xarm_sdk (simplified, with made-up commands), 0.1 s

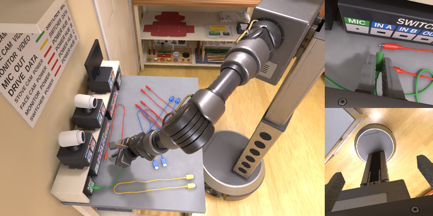R 293 -120 512, 0 0 -100, 0 -100 0, 110. L 378 713 57, 60 32 -73, 47 -88 0, 11. Base. Camera -53 916 924, 39 -50 -78, -80 -60 -1
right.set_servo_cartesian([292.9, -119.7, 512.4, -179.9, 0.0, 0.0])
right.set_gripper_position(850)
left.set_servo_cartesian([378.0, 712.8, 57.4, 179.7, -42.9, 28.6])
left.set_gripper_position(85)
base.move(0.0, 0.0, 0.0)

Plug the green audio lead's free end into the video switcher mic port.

right.set_servo_cartesian([293.3, -119.5, 512.3, -179.9, 0.0, 0.0])
left.set_servo_cartesian([371.5, 748.6, 44.1, 180.3, -42.8, 32.6])
left.set_gripper_position(0)
base.move(0.1, 0.0, 0.0)
